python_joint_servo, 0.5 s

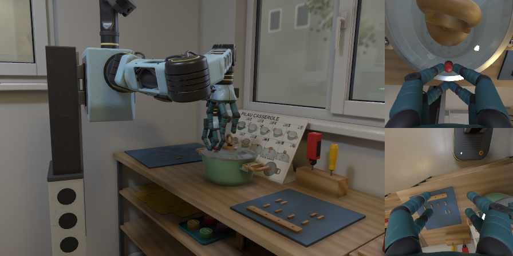R joints 72 78 -59 132 -84 103 143, 354 -280 289, 0 0 -100, 0 100 0, 65, tips 19 -41 131, 19 40 131, -19 40 131, -19 -40 131. L joints 72 14 -82 87 -107 92 -5, 458 -5 157, 0 0 -100, 24 -97 0, 11, tips 19 13 130, 19 -14 131, -19 -6 127, -19 6 128. Torso joints 745. Base. Camera -91 -1147 446, 37 92 -16, 93 -37 1
right.servo_j([1.251, 1.357, -1.024, 2.296, -1.467, 1.791, 2.502])
right.gripper.move(0.065)
right.move_thumb(0.019, -0.041, 0.131)
right.move_index(0.019, 0.040, 0.131)
right.move_middle(-0.019, 0.040, 0.131)
right.move_ring(-0.019, -0.040, 0.131)
left.servo_j([1.263, 0.244, -1.433, 1.511, -1.873, 1.608, -0.085])
left.gripper.move(0.011)
left.move_thumb(0.019, 0.013, 0.130)
left.move_index(0.019, -0.014, 0.131)
left.move_middle(-0.019, -0.006, 0.127)
left.move_ring(-0.019, 0.006, 0.128)
torso.move(0.745)
base.move(0.000, 0.000, 0.000)

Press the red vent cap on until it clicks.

right.servo_j([1.251, 1.356, -1.024, 2.296, -1.467, 1.791, 2.502])
right.move_index(0.019, 0.041, 0.131)
right.move_middle(-0.019, 0.041, 0.131)
left.servo_j([1.257, 0.243, -1.439, 1.506, -1.878, 1.600, -0.088])
left.gripper.move(0.000)
left.move_thumb(0.019, 0.002, 0.126)
left.move_index(0.019, 0.005, 0.123)
left.move_middle(-0.019, 0.003, 0.123)
left.move_ring(-0.019, -0.003, 0.123)
